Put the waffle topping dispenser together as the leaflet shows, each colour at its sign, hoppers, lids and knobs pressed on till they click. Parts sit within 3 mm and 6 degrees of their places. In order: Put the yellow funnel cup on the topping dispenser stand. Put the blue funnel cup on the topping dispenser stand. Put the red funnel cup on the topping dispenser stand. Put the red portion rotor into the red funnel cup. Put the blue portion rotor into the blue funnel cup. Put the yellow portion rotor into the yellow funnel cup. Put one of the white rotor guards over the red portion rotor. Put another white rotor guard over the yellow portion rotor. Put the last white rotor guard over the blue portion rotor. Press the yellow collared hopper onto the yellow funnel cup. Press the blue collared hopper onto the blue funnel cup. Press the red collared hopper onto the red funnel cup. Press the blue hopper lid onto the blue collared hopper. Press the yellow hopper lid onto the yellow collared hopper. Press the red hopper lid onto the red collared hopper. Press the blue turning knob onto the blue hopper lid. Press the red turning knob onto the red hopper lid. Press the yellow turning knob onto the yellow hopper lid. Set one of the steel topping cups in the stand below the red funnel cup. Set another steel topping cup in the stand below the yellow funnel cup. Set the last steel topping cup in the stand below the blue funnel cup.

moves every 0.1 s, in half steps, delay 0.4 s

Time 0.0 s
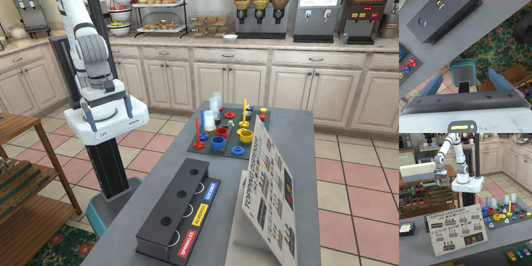C532 R425597425500600499422499437110e384500499

hold
B501500494
B502500479
B504500458
R498500499 B506499441
R497500496 B507499432
B505499434
B503499449
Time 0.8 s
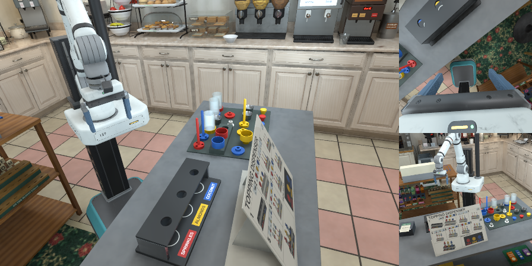C532 R423597424499600499421499439110e384500499

B502497470
R502500501 B502496491
B504496510
B507496528
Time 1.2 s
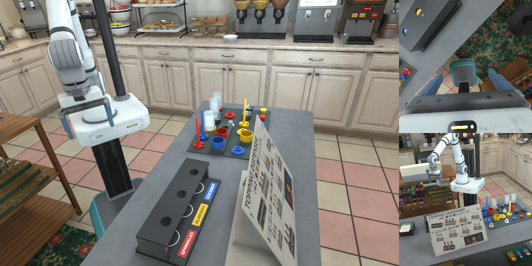C532 R410597414499600500414499450110e381500494

R502500501 B510497550
B512497570
R504500502 B514498587
B515499601
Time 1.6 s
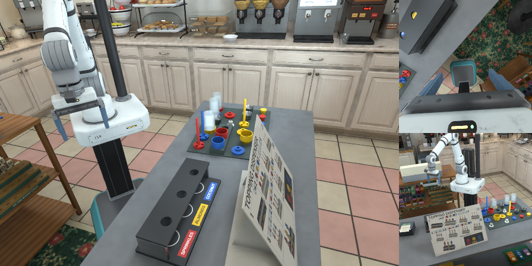C532 R409596413500600499413499451110e381500493

R504500502 B517500612
R502500501500498500500 B519502617
R502500501 B520504621
B520504622
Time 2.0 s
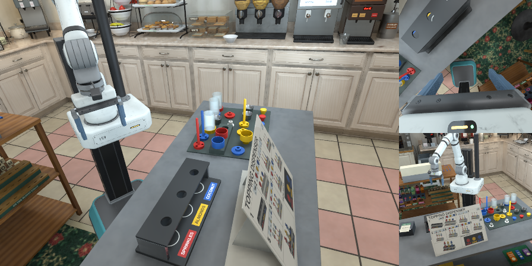C532 R425597414500600499419499441110e386500491

R497498501 B519506620
B520510609
B516509595
B511507581
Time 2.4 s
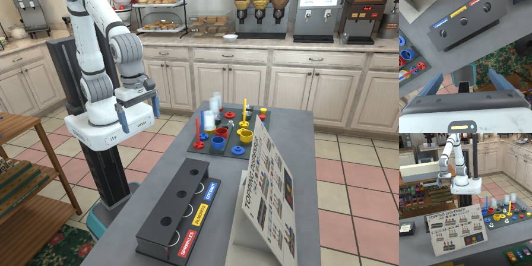C532 R453597425499600499435499424110e397500490

R487496495 B511513558
R504502500500502500500 B509516537
B504513522
B501514512
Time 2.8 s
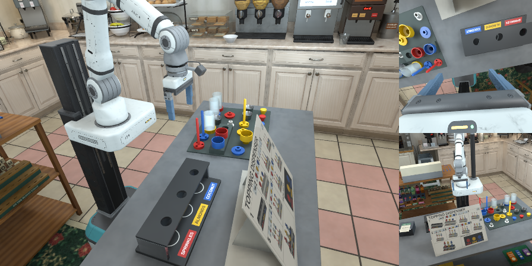C532 R481597444499600499458499409110e410500492

R495498497
hold
R499500497
hold
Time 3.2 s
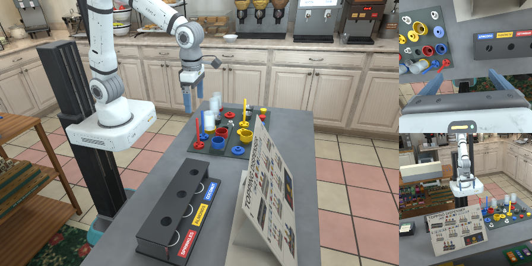C532 R490597452500600499466499406110e416500494

hold
hold
hold
R515512510500500500464 B500500500
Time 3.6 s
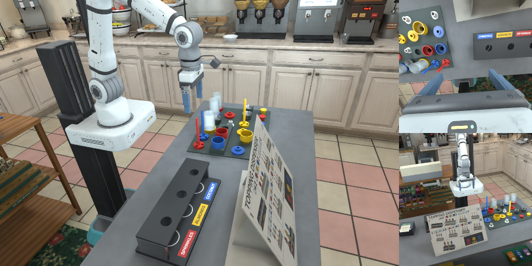C532 R490597452500600499466499406110e416500494

R532528524
R551544536500498500500
R560552541
R566556547500498500500
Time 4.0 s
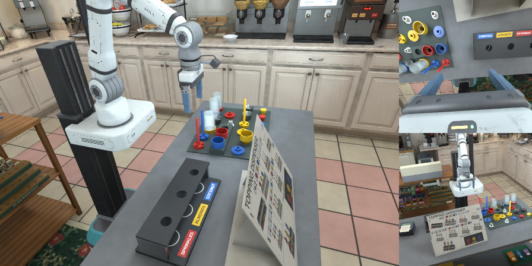C532 R490597452500600499466499406110e416500494

R568558550500496500500
R568560550
R568560548501498498500
R569558549501498498500
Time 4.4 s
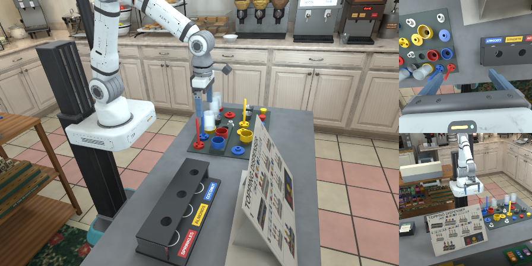C532 R501606460500600499467499406106e425503493

R569558549
R568560550501498498500
R568560550503496499500
R569558549
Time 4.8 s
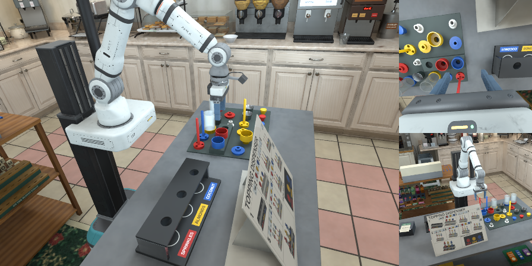C532 R516619471500600499469499405074e440509492

R568560548
R562562545501498498500
R553562537
R533556522
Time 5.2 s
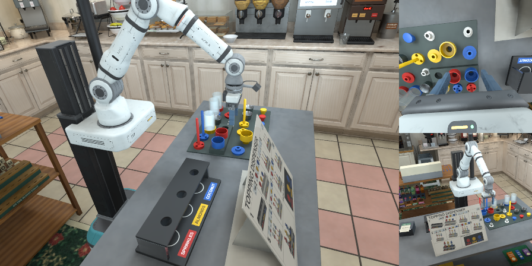C532 R531632481499600500471500404074e455519494

R515546510
R504524502498498499500
hold
R499500502500500500500
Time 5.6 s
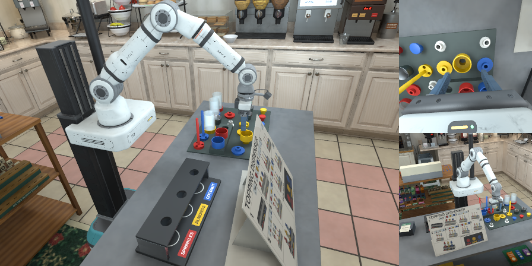C532 R543645490500600501472500404074e468530497

hold
hold
hold
R502520501
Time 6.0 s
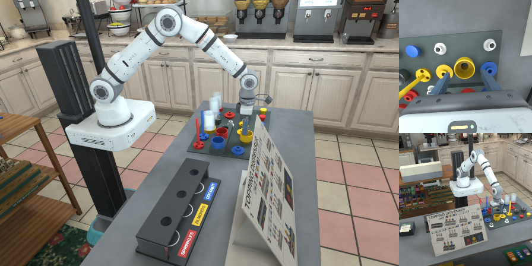C532 R545650491500600500473500404074e472534498

R504544502
R504554502
R502546501
R500526500
hold
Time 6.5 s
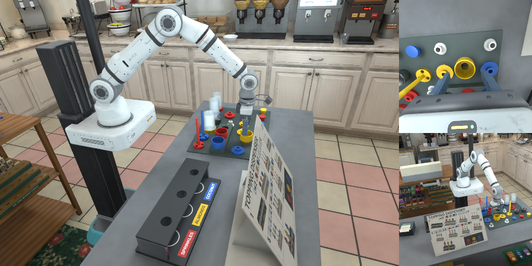C532 R545651491500600500473500404074e473535498

hold
hold
hold
R500500500500500500478
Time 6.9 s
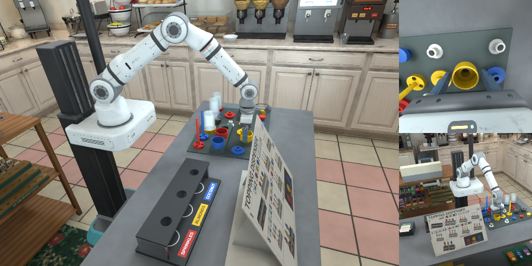C532 R545661491500600500473500404074e476541498

hold
hold
hold
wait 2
R500494500
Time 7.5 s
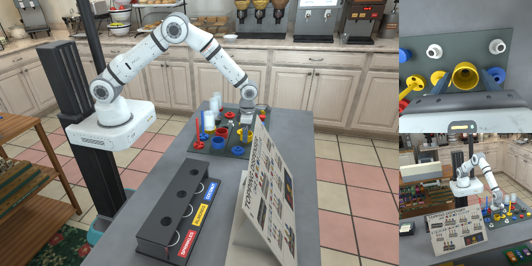C532 R545661491500600500473500404071e476541498

R500474500
R495454493
R476446469
R457450441
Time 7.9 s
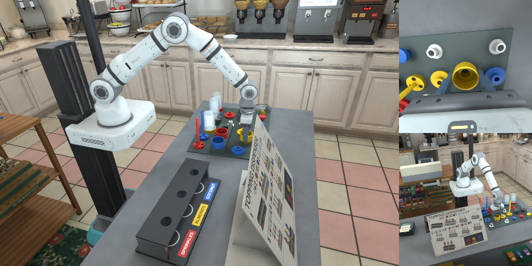C532 R545661491500600500473500404056e476541498

R445460421
R439468415500498500500
R439472415
R439472415
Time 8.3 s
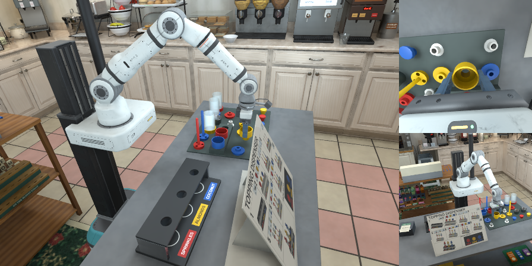C532 R543653489500600500473500404056e472535497

R438474412
R438474412
R439472415500498500500
R439472415
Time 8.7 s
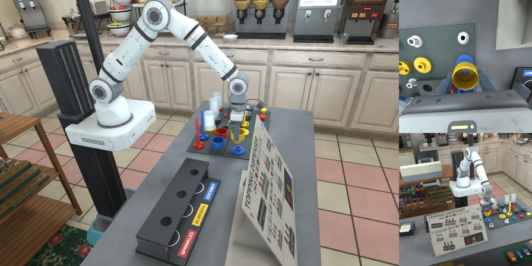C532 R531646471500600501474501404056e463527488

R439472415
R440472413
R440472413499498502500
R440472413
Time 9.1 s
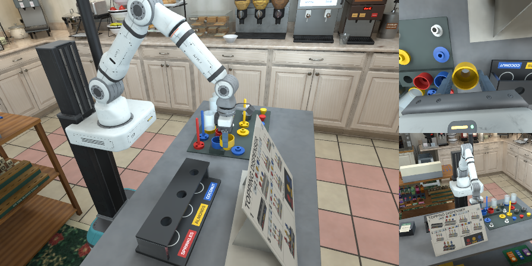C532 R518640452500600501474501403056e453521480

R439474415
R437474414498500499500
R437472414
R440472413500498500500
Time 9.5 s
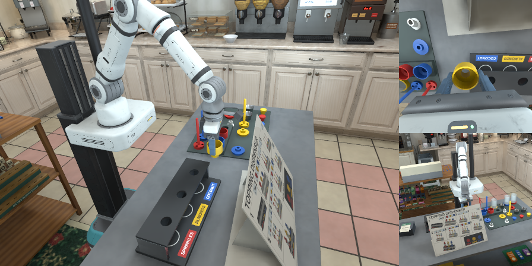C532 R505634434500600501475501403056e444517473

R440478413
R441492416
R452520433
R467548455
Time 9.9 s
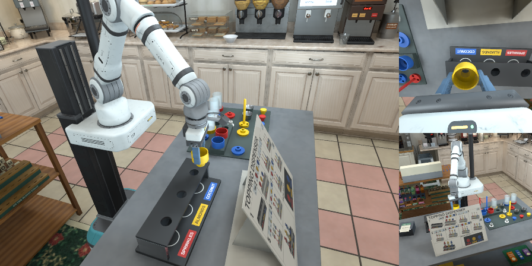C532 R491628415501600500476501403056e436516467

R485552476
R495536493
R497520501
R499514502
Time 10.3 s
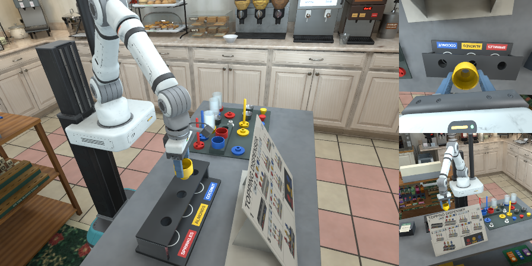C532 R479627398500600501476501403056e431518459

hold
hold
hold
hold
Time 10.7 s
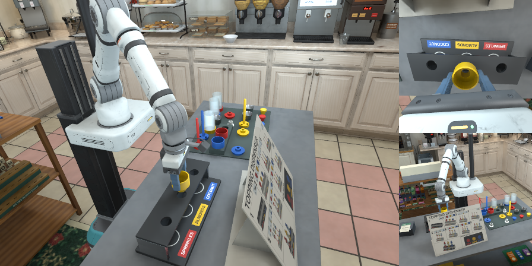C532 R477636395500600501476501403056e433521454

hold
R499510497
R496520495
R496522495
R498516499
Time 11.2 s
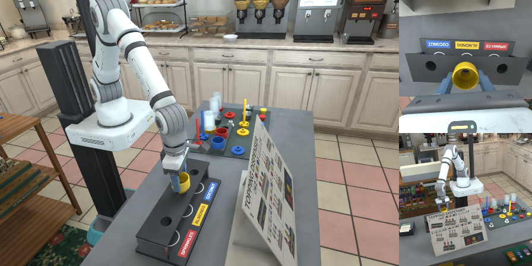C532 R477637395500600501476501403056e433522454

R499512502
R500510500
R500506500
hold
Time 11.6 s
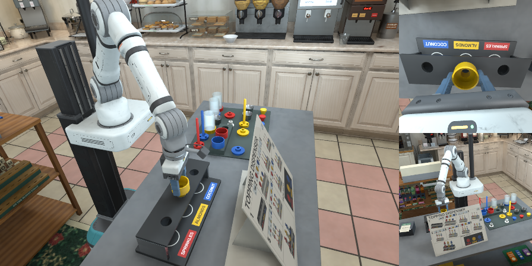C532 R477640395500600501476501403056e434523452

hold
hold
hold
R500508500
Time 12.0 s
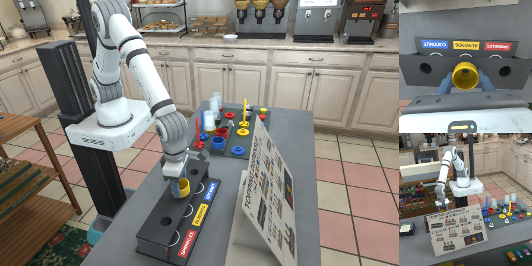C532 R477642395500600501476501403056e434524451

R500516500
R500520500
R500518500
hold
R499504502
hold
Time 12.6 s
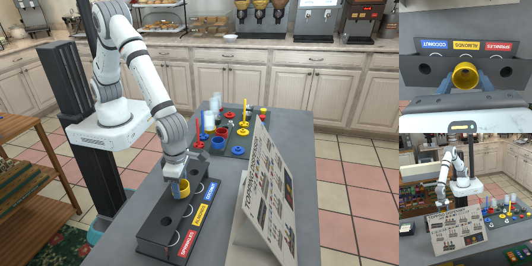C532 R477644395500600501476501403056e435525451

hold
R500502500500500500518
hold
hold
